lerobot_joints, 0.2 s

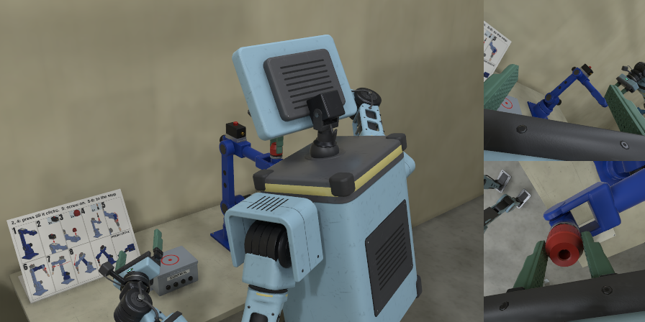R joints 134 62 -100 111 -70 102 -8, 397 -325 493, 0 0 -100, 84 -55 0, 43. L joints 2 25 26 124 -67 54 -25, 407 302 417, 66 -72 19, -68 -47 56, 110. Torso joints 497. Base. Camera -490 1024 1133, 56 -73 -39, -80 -61 -1
{"right_j1.pos": 134.1, "right_j2.pos": 62.2, "right_j3.pos": -100.0, "right_j4.pos": 110.5, "right_j5.pos": -70.0, "right_j6.pos": 101.6, "right_j7.pos": -7.8, "right_grip.pos": 39, "left_j1.pos": 2.1, "left_j2.pos": 25.0, "left_j3.pos": 26.0, "left_j4.pos": 123.6, "left_j5.pos": -67.4, "left_j6.pos": 53.5, "left_j7.pos": -24.9, "left_grip.pos": 100, "t1.pos": 496.8, "forward.pos": 0.0, "left.pos": 0.0, "turn_left.pos": 0.0}

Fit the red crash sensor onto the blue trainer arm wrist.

{"right_j1.pos": 134.6, "right_j2.pos": 62.5, "right_j3.pos": -100.8, "right_j4.pos": 110.8, "right_j5.pos": -70.1, "right_j6.pos": 101.2, "right_j7.pos": 19.5, "right_grip.pos": 30, "left_j1.pos": 2.1, "left_j2.pos": 25.1, "left_j3.pos": 26.0, "left_j4.pos": 123.8, "left_j5.pos": -67.5, "left_j6.pos": 53.5, "left_j7.pos": -24.8, "left_grip.pos": 100, "t1.pos": 496.6, "forward.pos": 0.0, "left.pos": 0.1, "turn_left.pos": 0.0}
